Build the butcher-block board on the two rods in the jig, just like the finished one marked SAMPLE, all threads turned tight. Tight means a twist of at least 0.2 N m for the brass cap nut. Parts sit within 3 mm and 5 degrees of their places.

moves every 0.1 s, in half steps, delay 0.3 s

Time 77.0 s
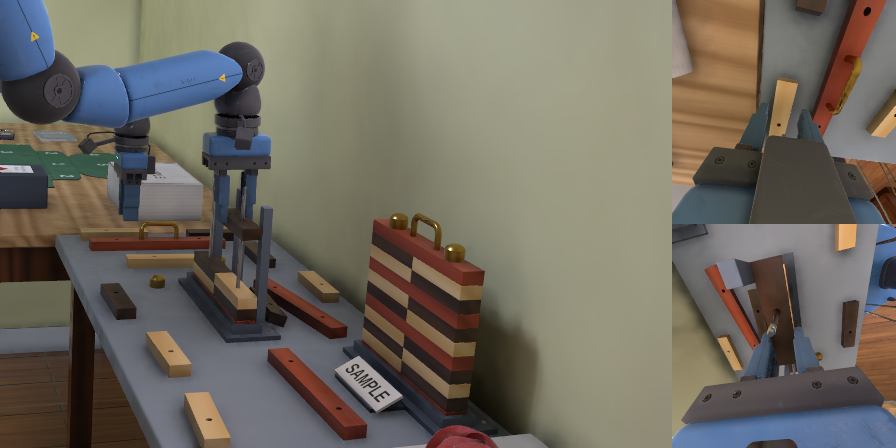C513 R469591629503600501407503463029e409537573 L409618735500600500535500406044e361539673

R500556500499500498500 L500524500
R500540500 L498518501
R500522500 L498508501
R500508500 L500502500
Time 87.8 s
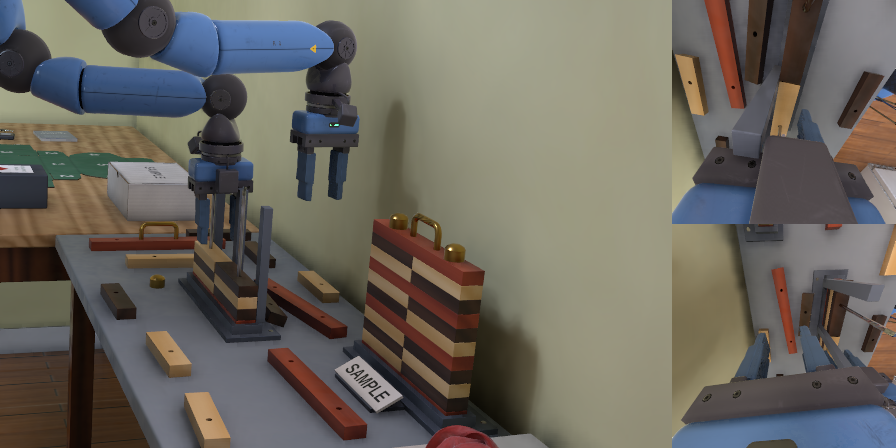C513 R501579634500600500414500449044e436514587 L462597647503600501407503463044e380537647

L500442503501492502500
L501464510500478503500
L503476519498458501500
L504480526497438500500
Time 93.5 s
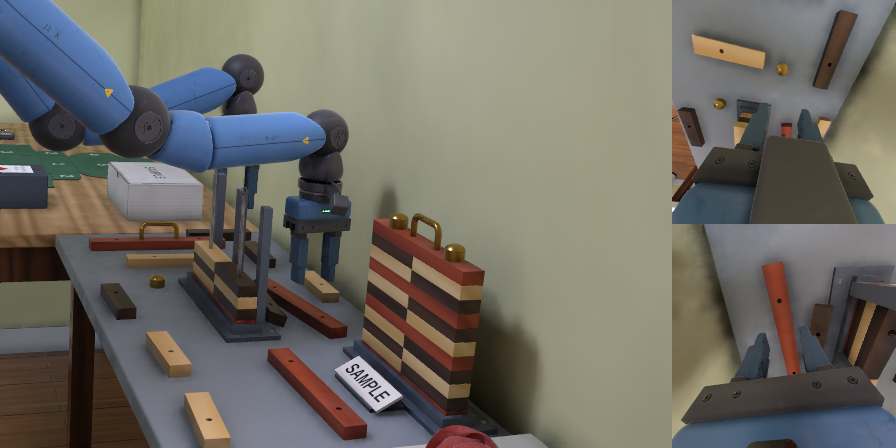C513 R501612634500600500414500449044e436548587 L464598692500600500593500537044e392562665

R499532498
R497538500
R497542500
R500540500
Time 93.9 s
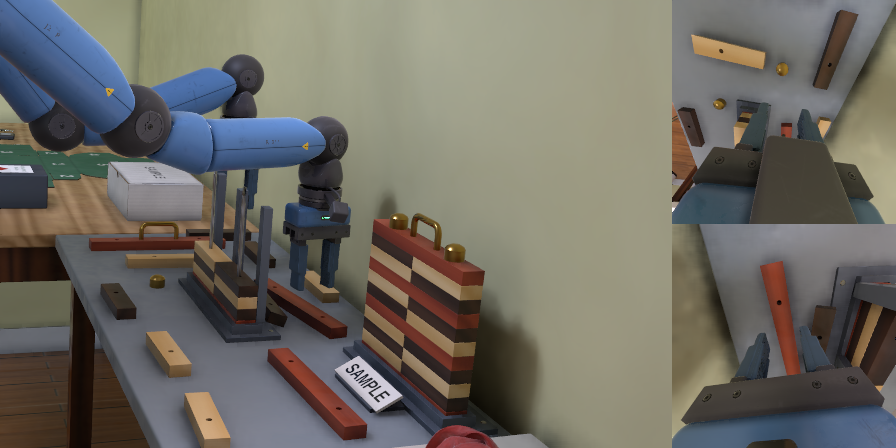C513 R501615634500600500414500449044e436547587 L464598692500600500593500537044e392562665

R500530500
R500516500
R500506500
hold
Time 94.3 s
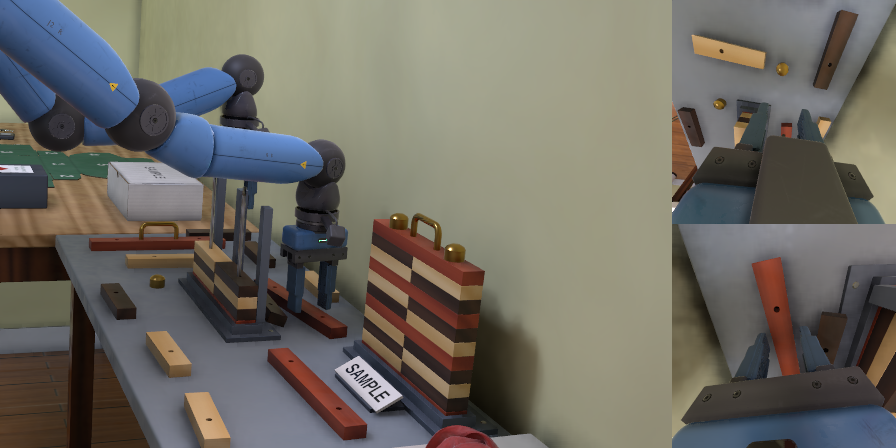C513 R501625634500600500414500449044e438545589 L464598692500600500593500537044e392562665

hold
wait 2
R500500500500500500460
R500500500500500500460
R500498500500500500460
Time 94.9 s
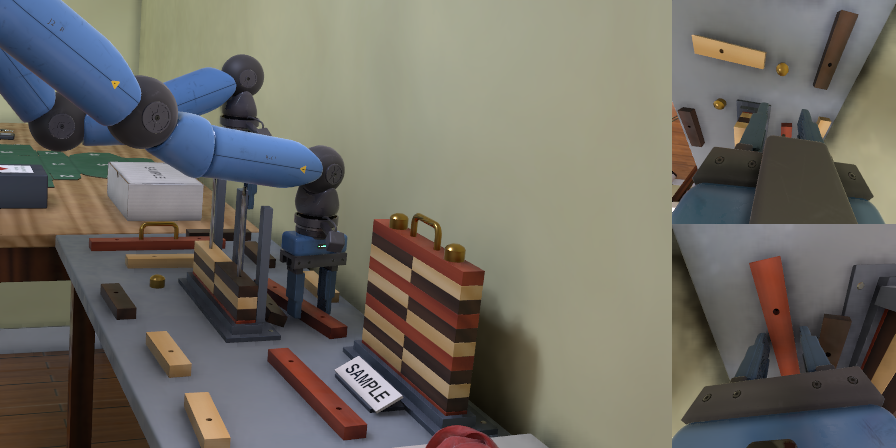C513 R501626634500600500414500449044e438544589 L464598692500600500593500537044e392562665

hold
hold
R500500500500500500468
hold
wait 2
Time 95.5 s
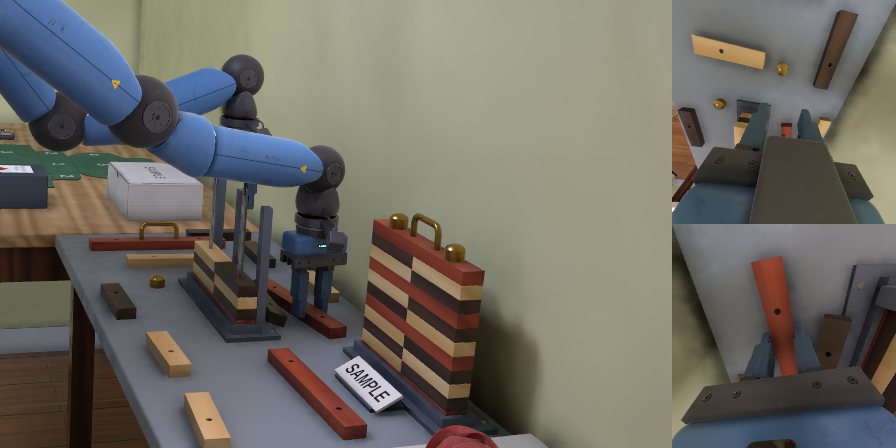C513 R501626634500600500414500449030e439544589 L464598692500600500593500537044e392562665

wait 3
R500498500 L500496500
R500488500e500488500 L500486500e500488500
R500472500e500472500 L500474500e500472500
R497458500e499464498 L499460498e500462500
R497448500e496466495 L496450498e500458500
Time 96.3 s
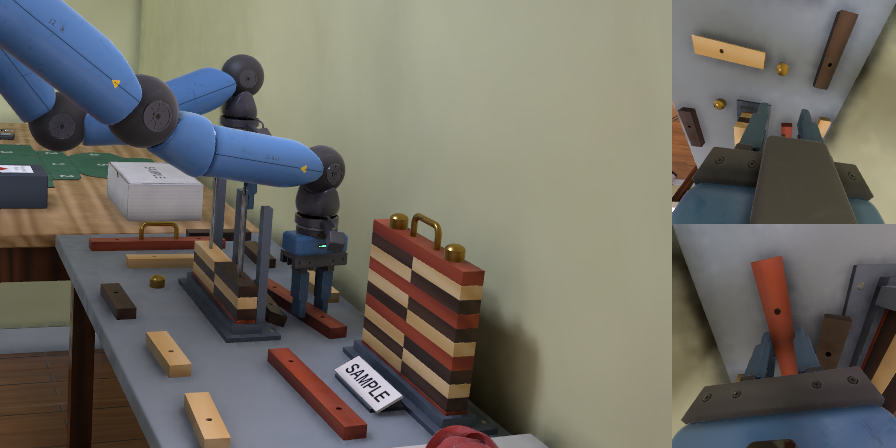C513 R501626634500600500414500449029e439543589 L464597692500600500593500537044e392561665

R499448498e497466497 L497448500e501458502
R500454500e499462498 L500456500e501460502
R500460500e500462500 L500462500e500460500
R500462500e500460500 L500462500e500460500
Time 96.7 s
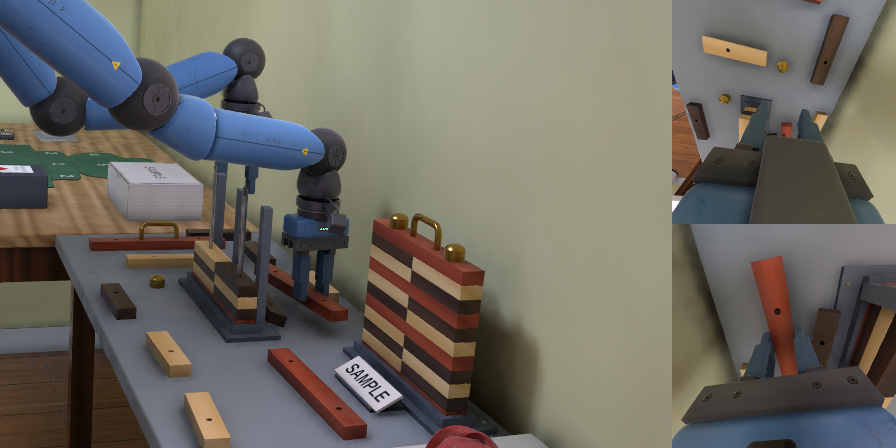C513 R501617634500600500414500449029e438537589 L463589692500600500593500537044e392554665

R499460498e500460500 L500462500e500460500
R499460498e500458500 L499462498e500460500
R499460498e500458500 L499460498e500460500
R500460500e500458500 L499460498e500460500
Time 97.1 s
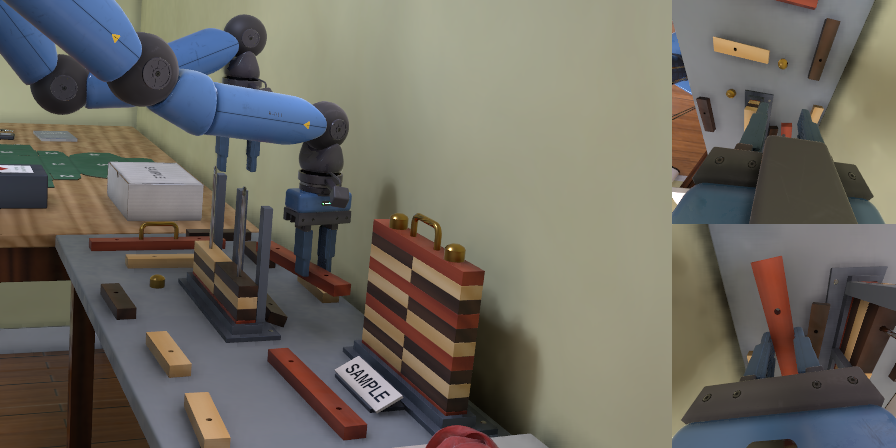C513 R501607634500600500414500449029e438527589 L464579692500600500593500537044e392543666

R500458500e500460500 L500458500e500460500
R498460501e500460500 L498460501e500460500
R498468501e504456502 L498468501e497462500
R500480500e505462503 L499482498e497472500
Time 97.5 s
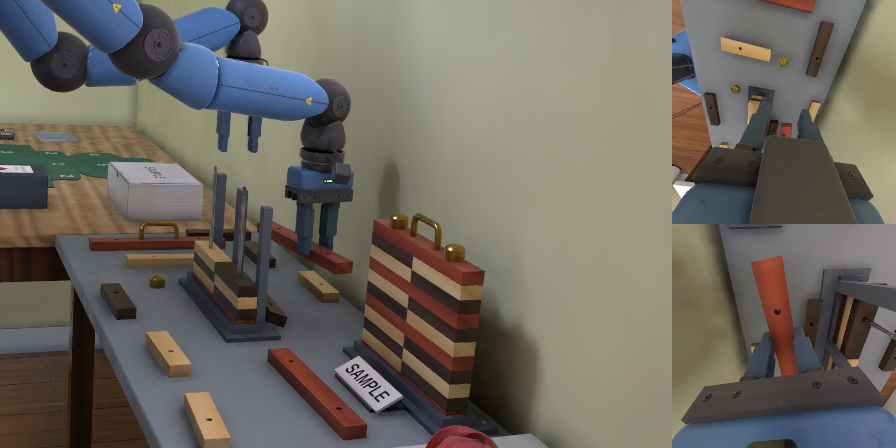C513 R501599634500600500414500449029e438520589 L464571692500600500593500537044e392536666

Re504482502
L500498500
hold
hold
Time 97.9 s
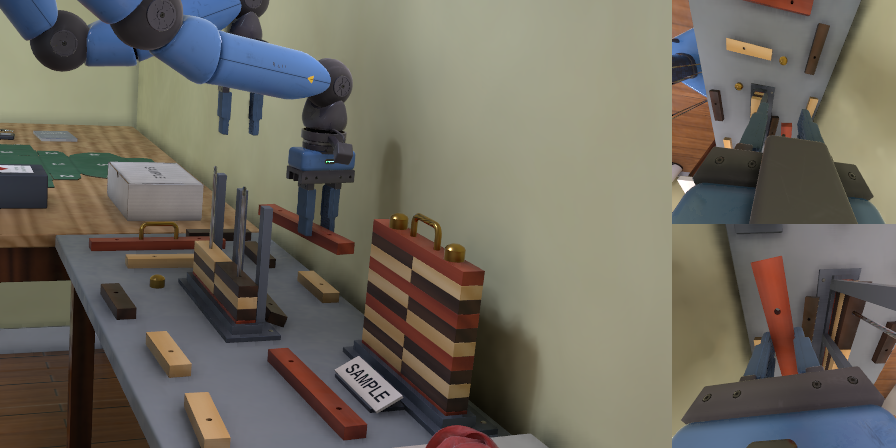C513 R501592634500600500414500449029e439511589 L463564692500600500593500537044e391528665

hold
R490488501501502502500 L513496494
R480474499503504500500 L531494486500500497500
R466460498502506499500 L554492479502500496500
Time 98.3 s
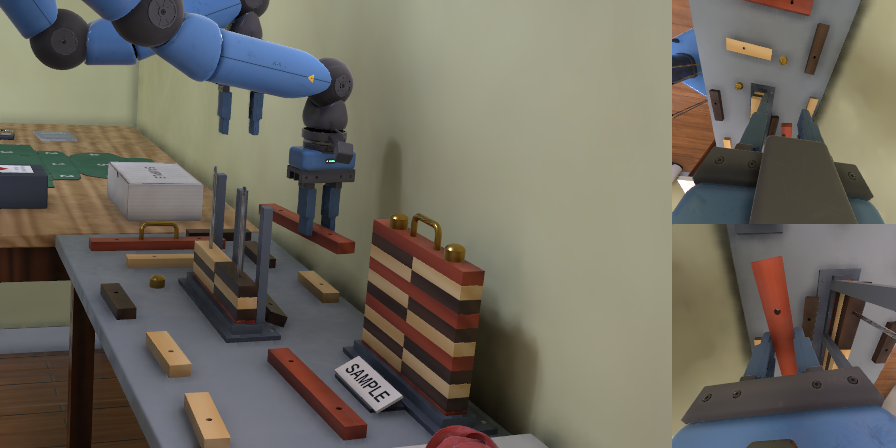C513 R501592634500600500414500449029e439510589 L464564692500600500593500537044e391528665

R452448494502508499500 L573490473502502493500
R441438493504510499500 L588486467503502492500
R427430493506512500500 L603486463503500492500
R425436491503512500500 L600484462502500490500
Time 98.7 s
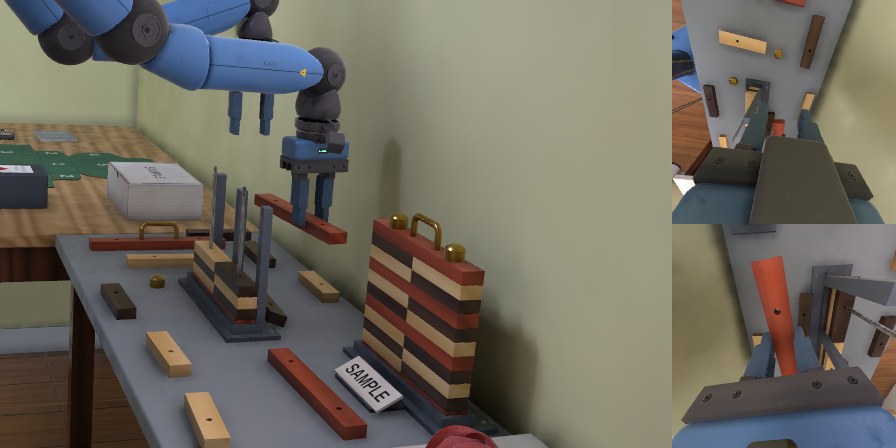C513 R495586634501600501412501452029e430521584 L473563689502600501593498537044e399523665

R434452492503510500500 L586486467502500490500
R449468494503508500500 L564490478503500492500
R466482495501506502500 L539494487
R482490497 L520496493500500497500
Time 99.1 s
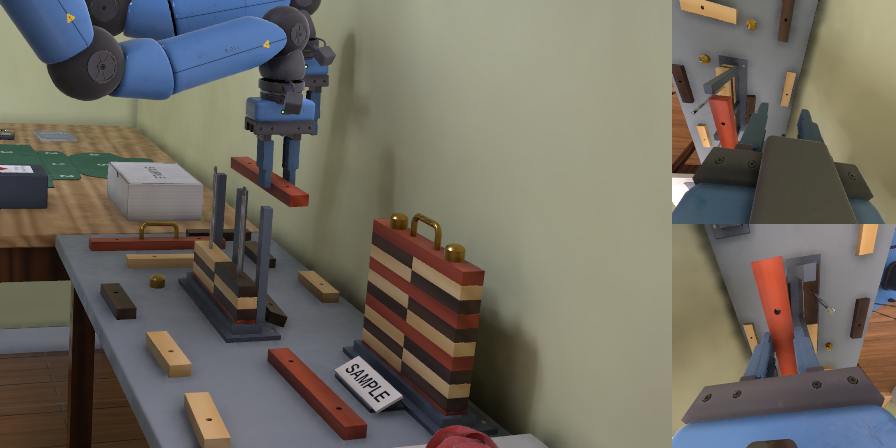C513 R480572632502600504409504460029e418531578 L494561681508600503593492536044e413508662

R493496501
hold
hold
hold
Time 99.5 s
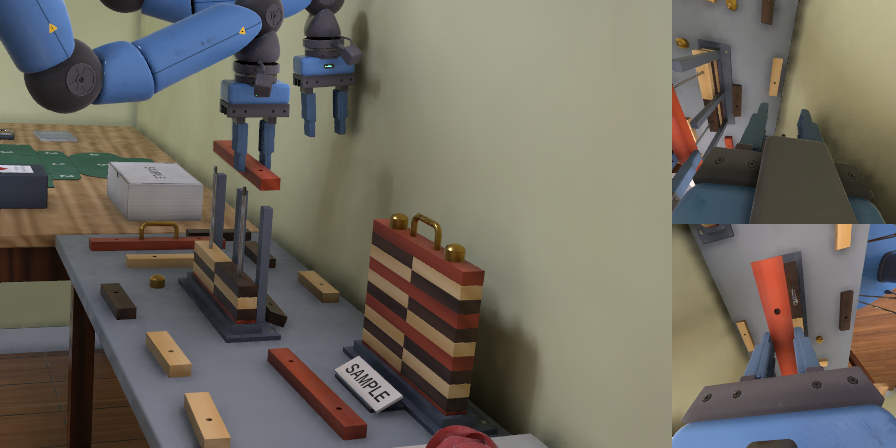C513 R474568630502600505407504463029e415533577 L502560679510599504593489536044e417503661

R495500497
R486500493
R481500493
R479500492
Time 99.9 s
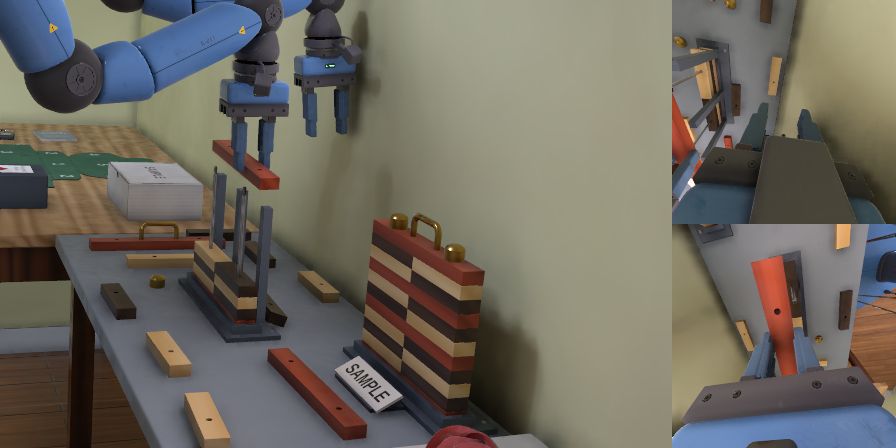C513 R474568631502600505407504463029e415533577 L502560679511599504593488536044e417503661

R483502493
R490502495
R495504497
R499504498
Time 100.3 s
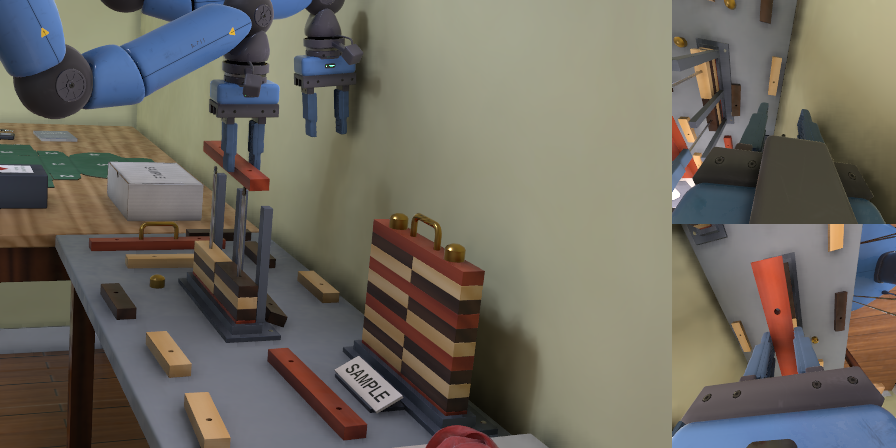C513 R470569629502600505407504463029e412535575 L502560679511599504593488536044e417503661

R500506500
R500510500
R499510498
R497508497
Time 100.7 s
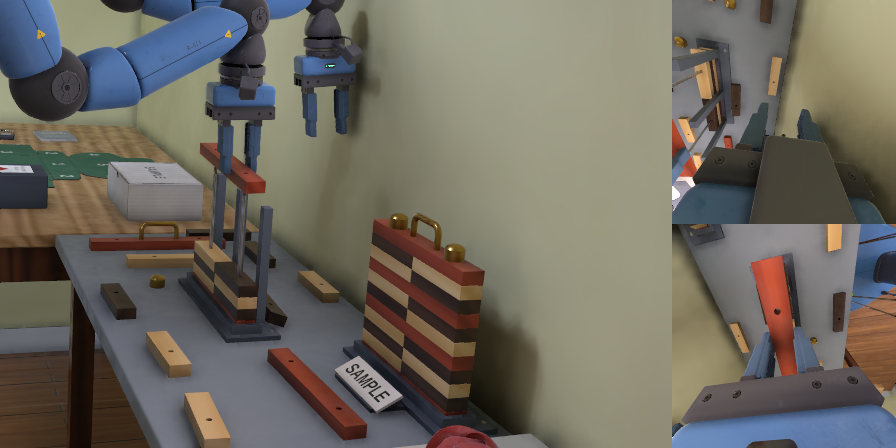C513 R469570629502600505407504463029e411536574 L502560679511599504593488536044e417503661

R497508497
R499510498
hold
hold
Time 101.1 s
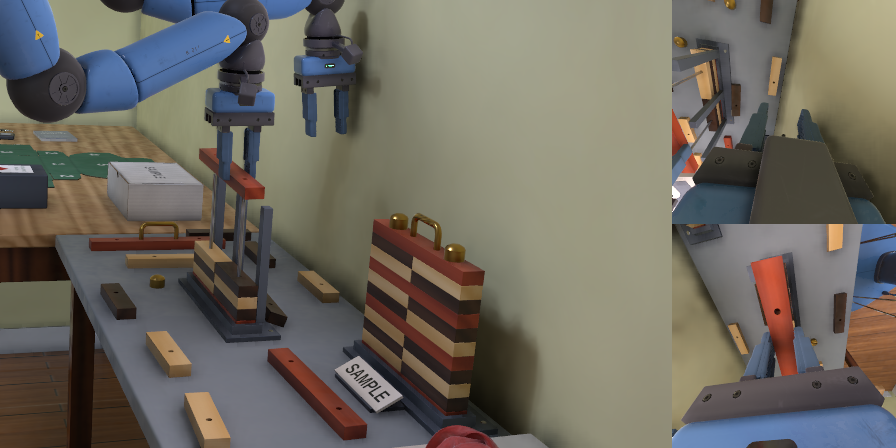C513 R469573628502600505407504463029e411536574 L502560679511599504593488536044e417503661

hold
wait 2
R500504497
R500510497
R500514497
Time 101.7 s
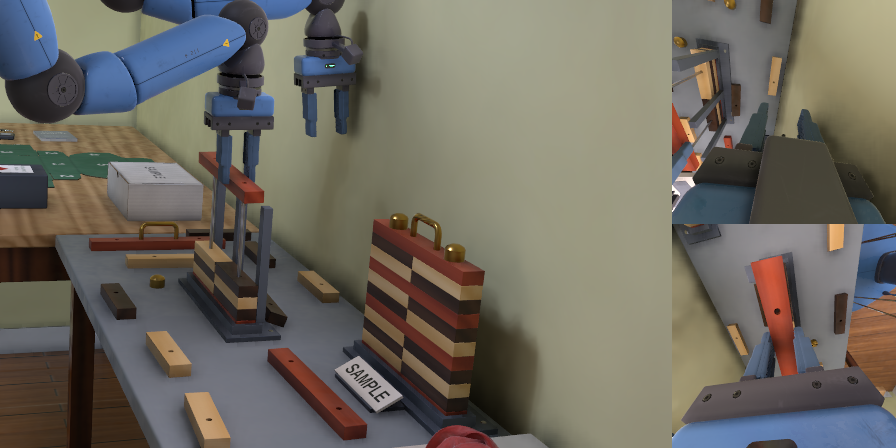C513 R469573628502600505407504463029e410536574 L502560679511599504593488536044e417503661

R500514497
R500512500496502498500
R500512500494502500500
R500506500497500500500
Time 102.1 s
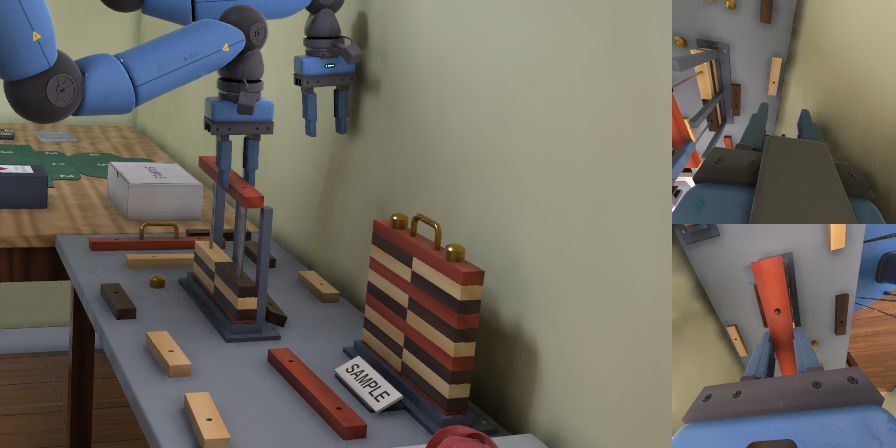C513 R469576628502600505407504463029e410536573 L502560679511599504593488536044e417503661

hold
hold
hold
hold
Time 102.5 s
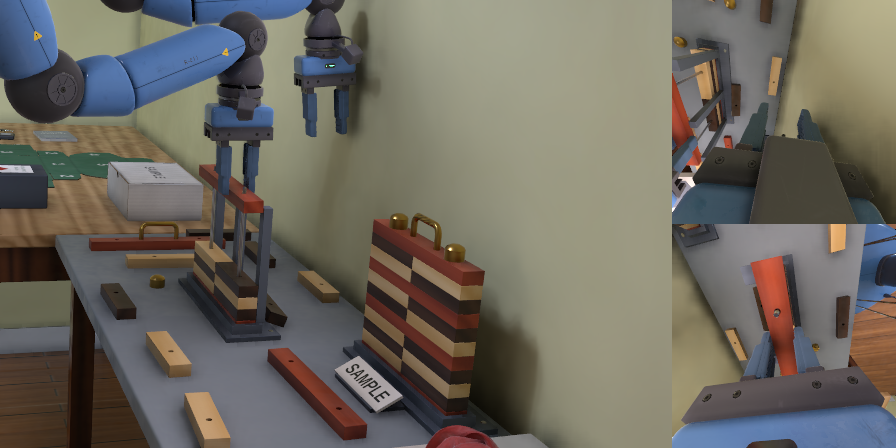C513 R469578628503600503407503463029e410536574 L502560679511599504593488536044e417503661

R500514500
R500532500497500500500
R500548500
R500558500
R500562500
R500562500
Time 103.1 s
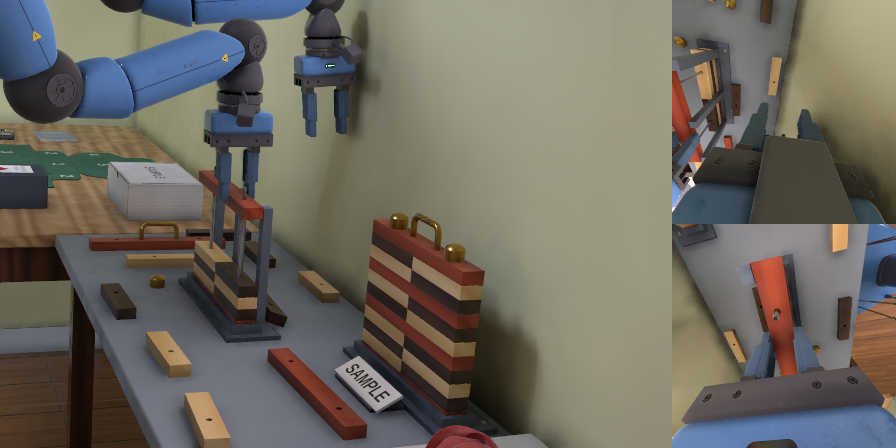C513 R469581628502600502407503463029e410536574 L502560679511599504593488536044e417503661

R500564500
R500560500
R498542501
R498524501 L500500500
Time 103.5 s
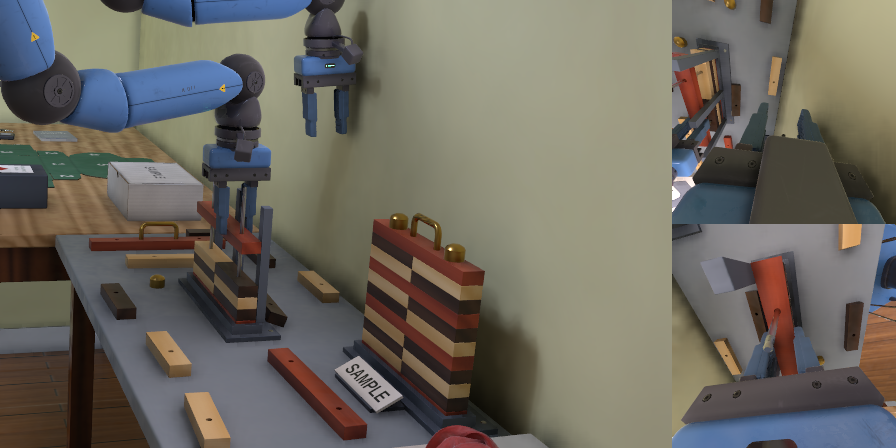C513 R469597628502600501407503463029e409537573 L502560679511599504593488536044e417503661

R500510500
hold
hold
hold
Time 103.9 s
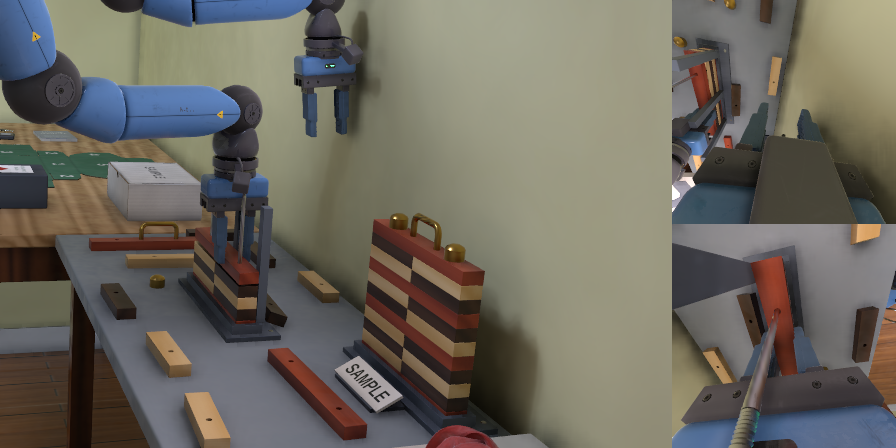C513 R469605629503600501407503463029e409536574 L502560679511599504593489536044e417503661

hold
R500500500500500500515
hold
hold
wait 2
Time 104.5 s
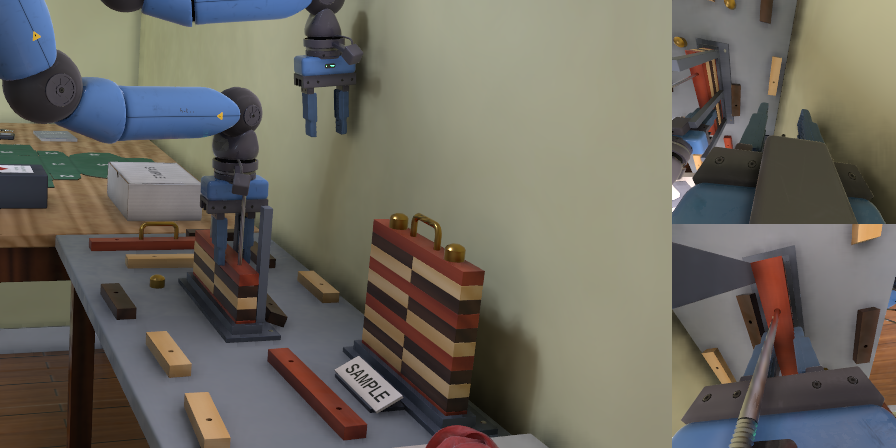C513 R469606629503600501407503463029e410536574 L502560679511599504593488536044e417503661

hold
R499490498
R499474498
R500452500
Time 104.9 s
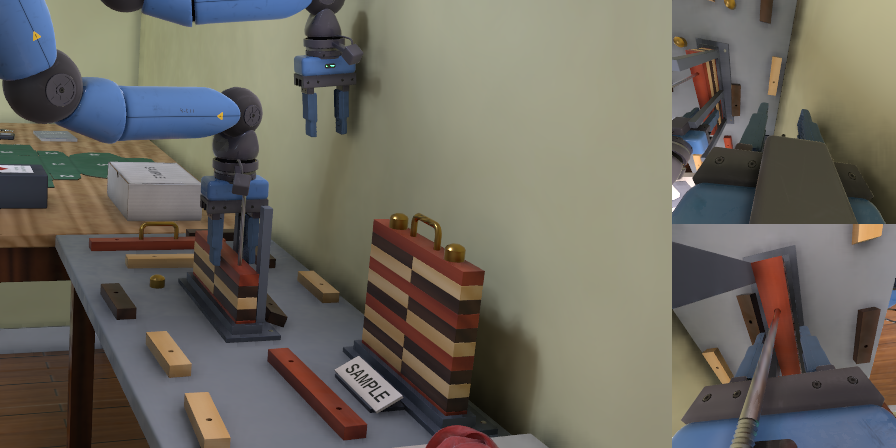C513 R469606629503600501407503463044e410536574 L502560679511599504593488536044e417503661

R500426500
R498408501
R497404500
R499416496499500498500
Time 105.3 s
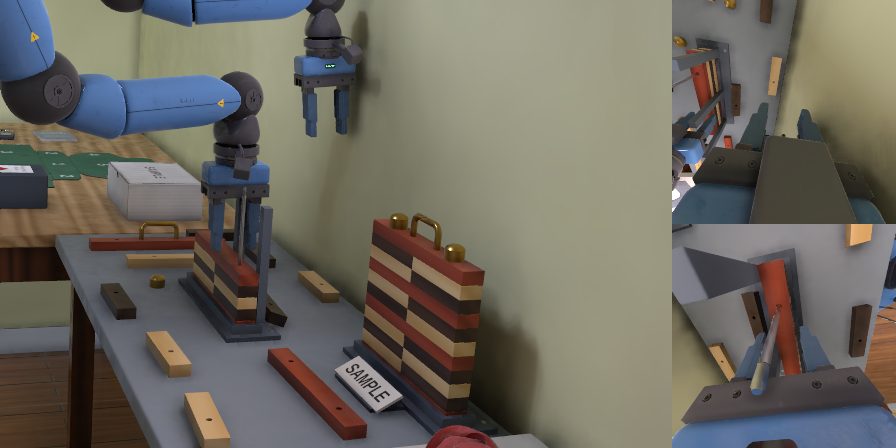C513 R469595629503600501407503463044e409537573 L502560679511599504593488536044e417503661

R502434490497500497500
R505450466498500494500
R510458430499502493500
R509468399498502491500
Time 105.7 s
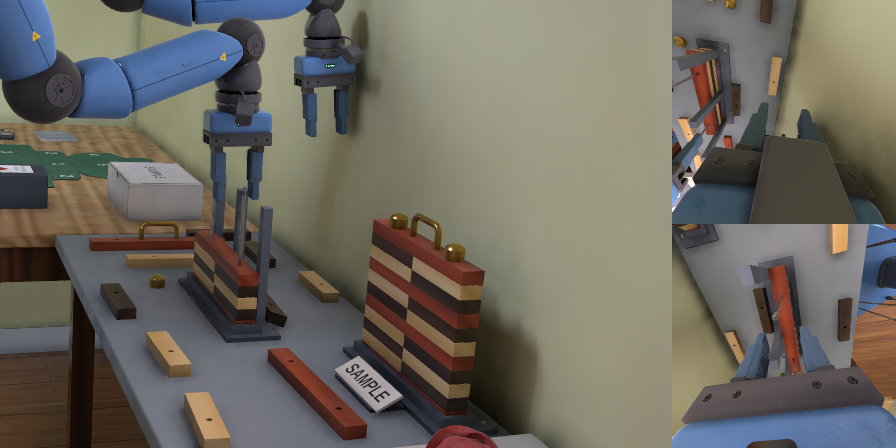C513 R469577628504600501407504463044e410536574 L502560679511599504593488536044e417503661

R506476380499502490500
R502482373499502490500
R500486370498504491500
R501486371496504490500
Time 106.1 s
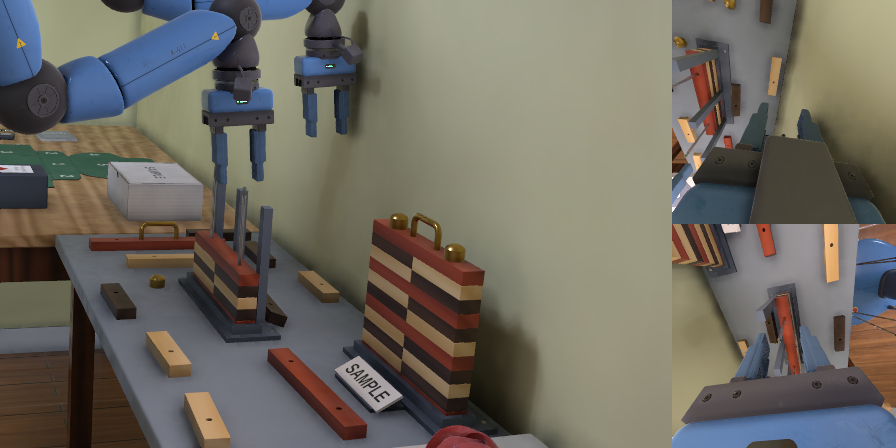C513 R471570611510599500407510464044e407539567 L502560679511599504593489536044e417503662

R502482373496502490500
R501478374496502490500
R500476372496504490500
R501474371496504490500
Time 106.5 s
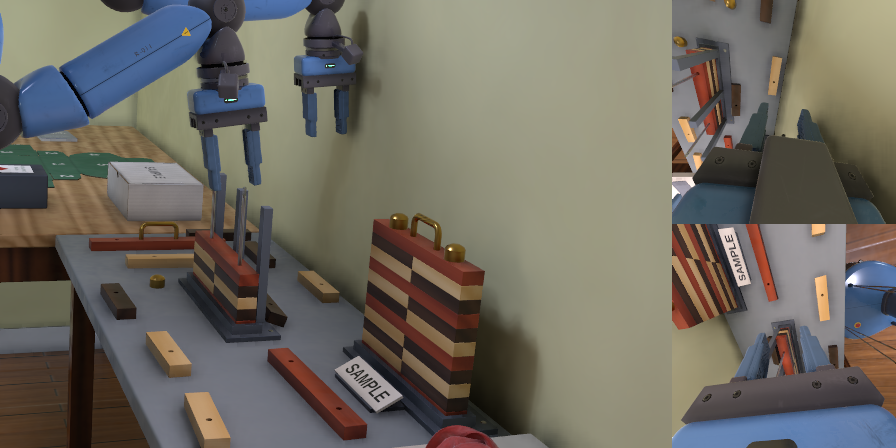C513 R472565579519598499407517466044e395544553 L502560679511599504593488536044e417503661

R501470374496502490500
R500470385496502490500
R502476402496504493500
R503482428498502494500
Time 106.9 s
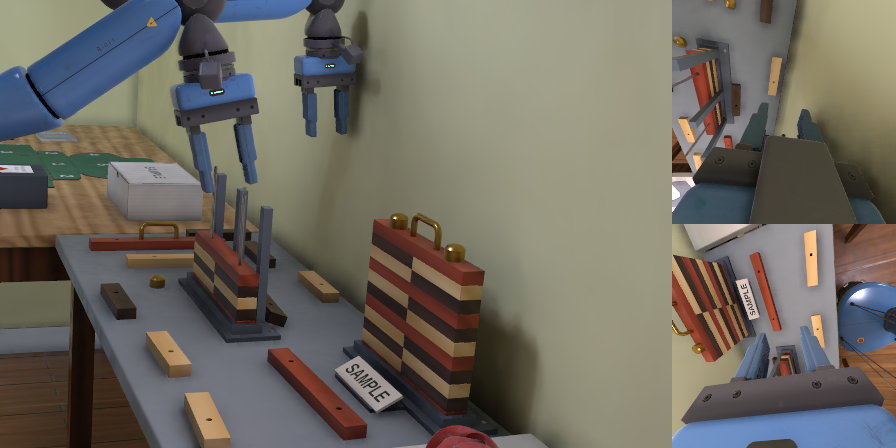C513 R472560555525597498408523468044e390545548 L502560679511599504593488536044e417503662

R502488453498502494500
R502492475
R499496490
hold
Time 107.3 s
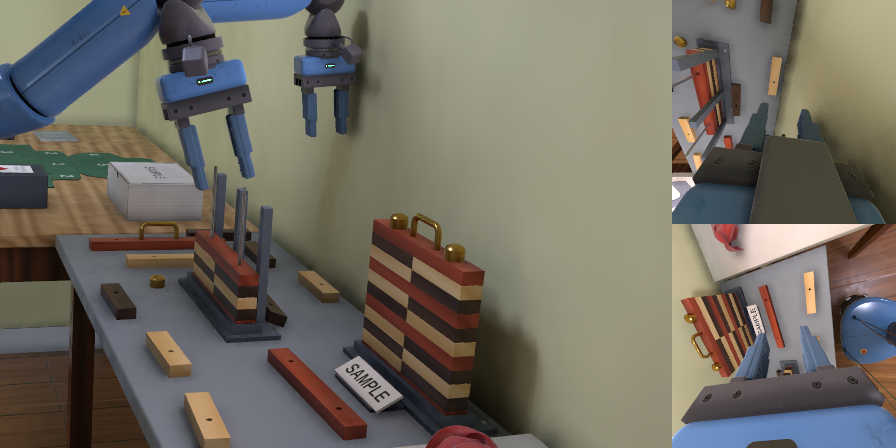C513 R473555535530595497409528469044e390545546 L502560679511599504593488536044e417503661

R500500500
hold
hold
hold
R500502500 L500502500
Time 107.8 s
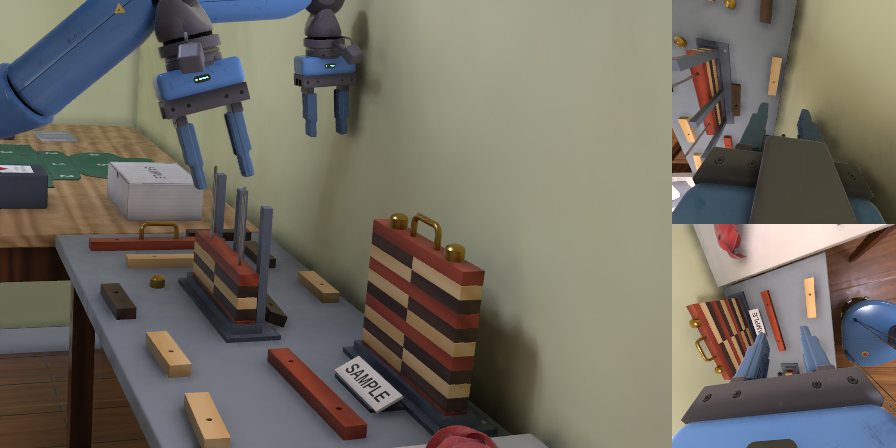C513 R473555533531595496409529470044e390545545 L502560679511599504593488536044e417503661

R500510500e500510500 L500508500e499512498
R498520501e500522500 L500518500e497524500
R498530501e500532500 L500530500e497534500
R500538500e500538500 L500538500e499540498
R500546500e497542500 L500548500e499544498
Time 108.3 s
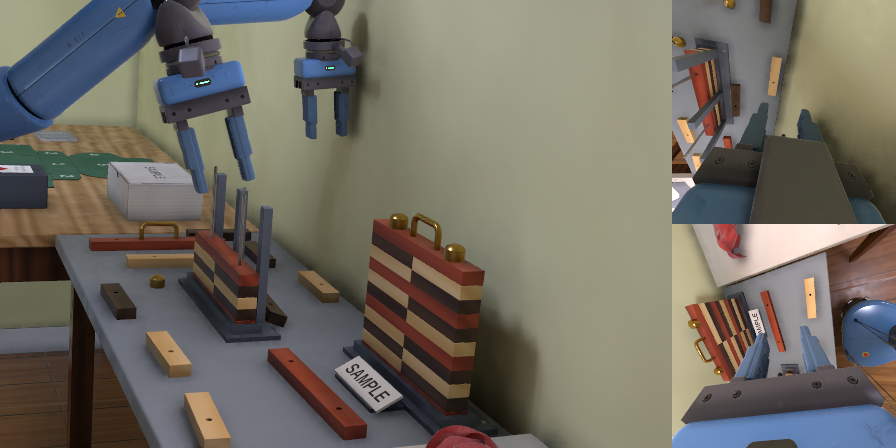C513 R473557533531595496409529470044e390546545 L502561679511599504593488536044e417504661

R500554500e493542501 L500554500e499544498
R499548498e496542501 L500548500e500544500
R499544498e498542501 L500544500e499544498
R500542500e500542500 L500542500e499544498
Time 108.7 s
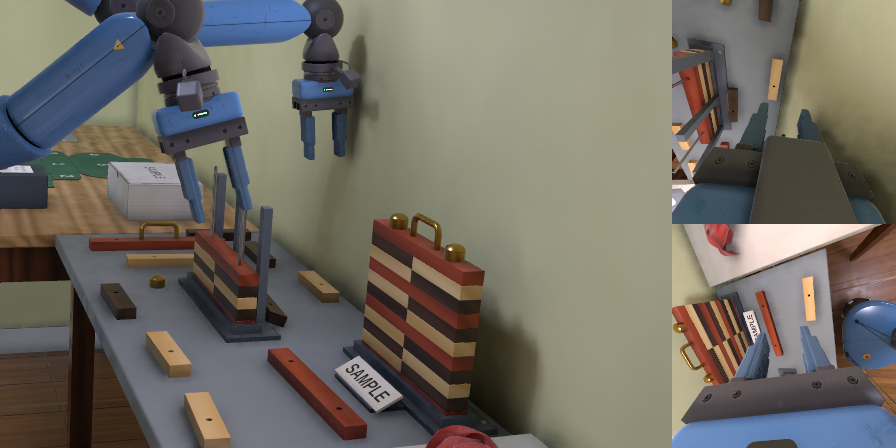C513 R473566533531595496409529470044e389554545 L502571679511599504593488536044e417512661

R500542500e500542500 L500540500e499544498
R500540500e500542500 L500540500e499544498
R500540500e500542500 L500542500e499544498
R500542500e500542500 L500542500e499544498
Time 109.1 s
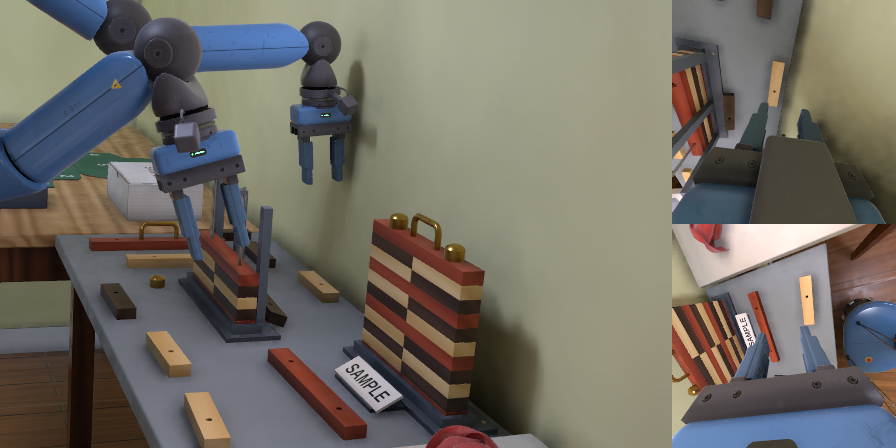C513 R473577533531595496409529470044e389564546 L502581679511599504593488536044e417522661

R500542500e500542500 L500542500e499544498
R500540500e502542499 L500540500e499544498
R500542500e500542500 L500542500e499544498
R500540500e500542500 L500540500e499544498
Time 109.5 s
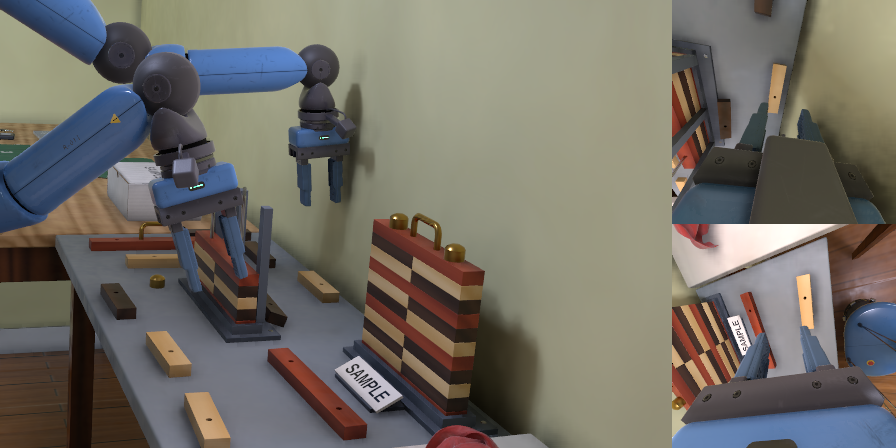C513 R473587533531595496409529470044e389576545 L502592679511599504593488536044e417534661

R500540500e500542500 L500540500e499544498
R500540500e500542500 L500540500e499544498
R497542500e500542500 L498542501e499544498
R497540500e500542500 L500540500e497544500
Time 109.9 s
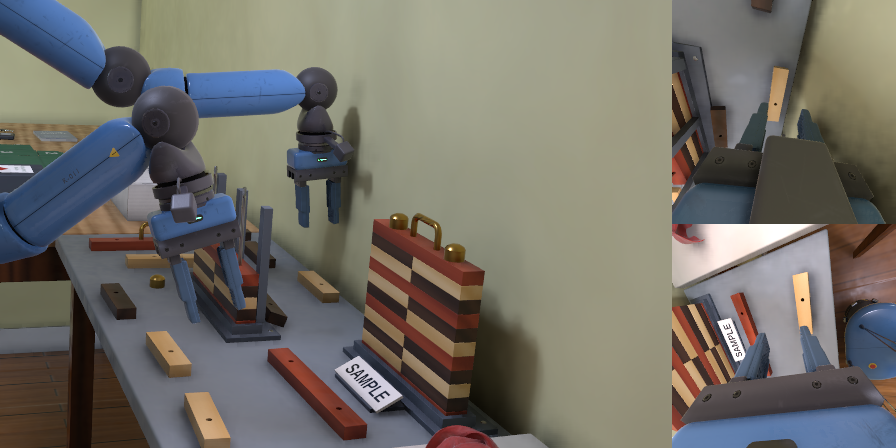C513 R473597533531595496409529470044e389585545 L502601679511599504593488536044e417543661

R500534500e504542499 L500534500e499544498
R500526500e509536498 L500524500e499538498
R500514500e504520499 L500514500e500522500
hold
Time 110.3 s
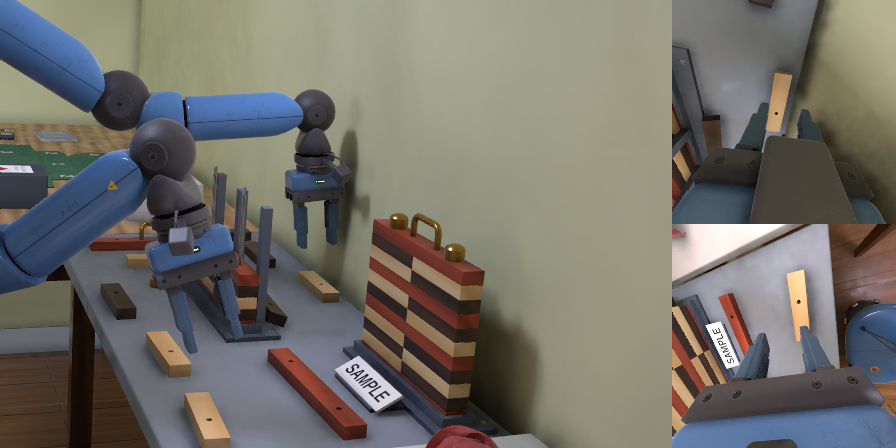C513 R473605533531595496409529470044e389595545 L502610679511599504593488536044e417553661

hold
hold
hold
R500502500
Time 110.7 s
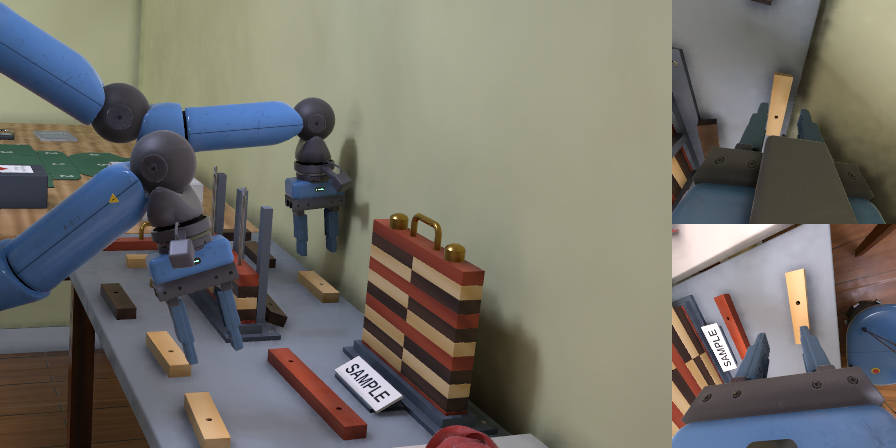C513 R473607533531595496409529470044e390598545 L502612679511599504593488536044e417555661

L500504500
L498512501
L498522501
L498534501
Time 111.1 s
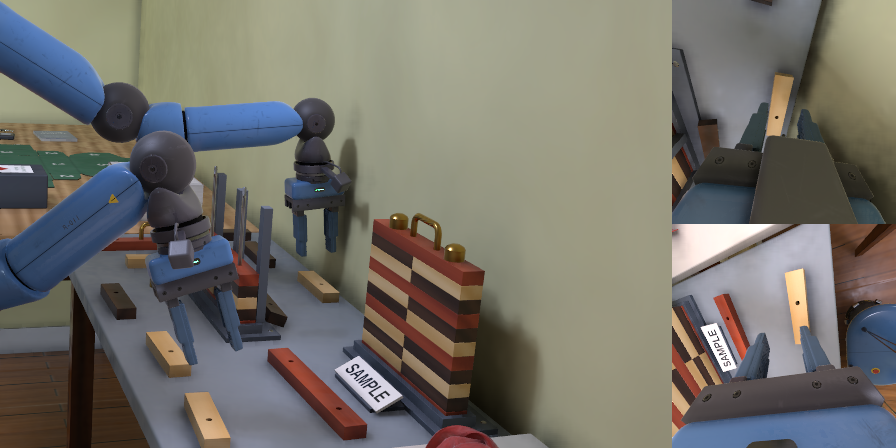C513 R473607533531595496409529470044e390597545 L502612679511599504593488536044e417555661

L500540503
L500544503502502499500
L498538501
L499526498
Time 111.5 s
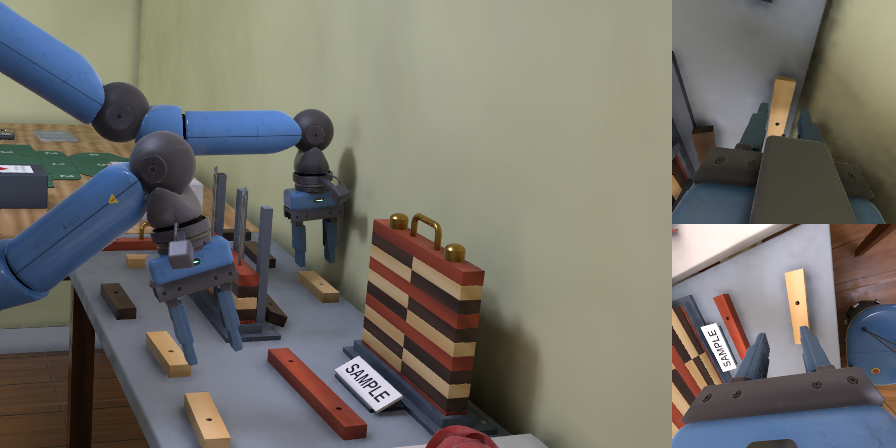C513 R473607533531595496409529470044e390597545 L502619679511599504593489536044e417555662

L500514500
L500506500
hold
hold
